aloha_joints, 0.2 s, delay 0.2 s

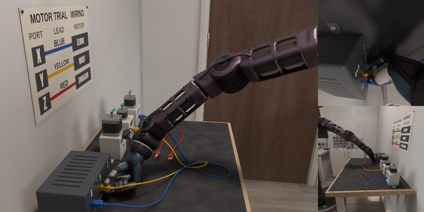R joints 47 61 -91 43 5 33 -90, 537 -491 41, 99 16 -6, -9 23 -97, 0, tips 7 34 102, 13 51 106, 6 36 54, -8 33 49, -17 32 45. Torso joints 724. Base. Camera 775 136 497, -51 -79 -34, -84 54 1
[0.825, 1.064, -1.588, 0.746, 0.092, 0.584, -1.564, 0.00, 0.007, 0.034, 0.102, 0.013, 0.051, 0.106, 0.006, 0.036, 0.054, -0.008, 0.033, 0.049, -0.017, 0.032, 0.045, 0.724, 0.000, 0.000, 0.000]

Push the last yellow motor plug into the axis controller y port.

[0.806, 1.098, -1.563, 0.847, 0.127, 0.463, -1.659, 0.00, 0.016, 0.056, 0.092, 0.019, 0.022, 0.092, 0.006, 0.036, 0.054, -0.008, 0.034, 0.049, -0.017, 0.032, 0.045, 0.724, 0.000, 0.000, 0.000]
